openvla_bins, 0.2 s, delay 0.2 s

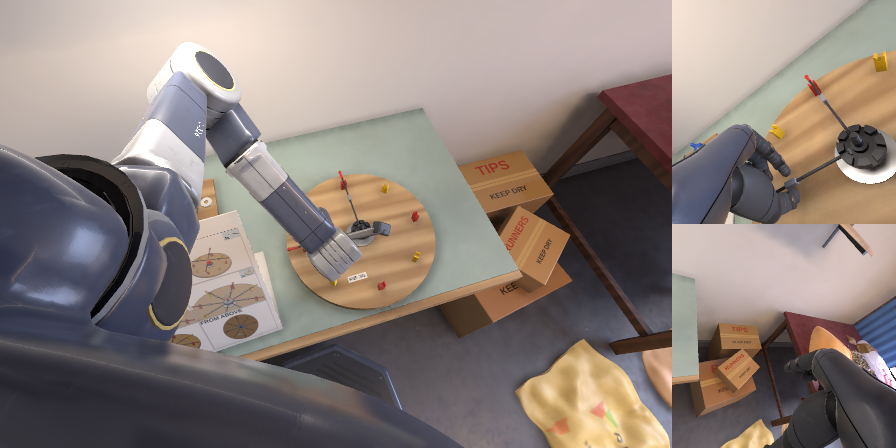R 503 62 253, 0 47 88, 43 -80 43, 96, tips 15 -12 123, 21 106 124, 4 106 125, -13 107 122, -28 104 102. L -31 33 746, -1 42 91, 35 85 -39, 7, tips 15 -31 125, 15 -63 125, 7 -43 73, -10 -39 64, -22 -40 57. Base. Head 25 62. Camera 1506, 0 -47 -88

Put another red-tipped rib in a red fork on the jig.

128 128 128 128 128 128 255 128 128 128 128 128 128 128 128 128 128 128 128 128 128 128 127 122 117 128 126 125 0 128 123 126 129 133 126 128 128 128 128 128 128 128 128 128 128 128 128 128 128
